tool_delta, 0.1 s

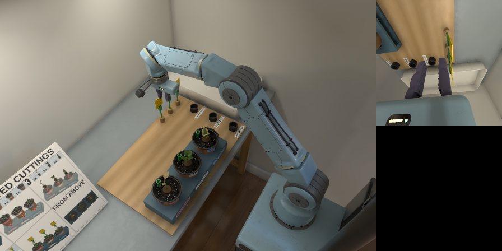R -135 803 796, 1 100 2, -86 0 51, 24. Base. Camera 1797, -3 78 62, 100 4 0

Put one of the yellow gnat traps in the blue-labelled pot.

R495527509501501502500
